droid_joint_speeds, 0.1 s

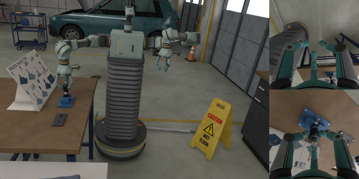R joints 89 42 -76 63 -142 126 154, 603 -371 119, 0 0 -100, 100 4 0, 28, tips 0 -22 147, 19 11 146, -19 11 146. L joints 119 54 -98 114 -110 120 46, 417 272 224, 0 0 -100, 90 45 0, 33, tips 0 24 146, 21 -12 147, -22 -13 147. Torso joints 342. Base. Camera 1850 2 711, -90 5 -42, 2 100 8

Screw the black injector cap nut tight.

[0.01, 0.02, -0.07, 0.07, 0.12, -0.13, -0.55, 0.78, 0.000, -0.013, 0.002, 0.013, 0.014, 0.003, -0.013, 0.012, 0.003, 0.00, 0.00, 0.00, -0.01, 0.00, 0.00, 0.00, 0.76, 0.000, 0.000, 0.000, 0.000, 0.000, 0.000, 0.000, 0.000, 0.000, 0.000, 0.000, 0.000, 0.00]
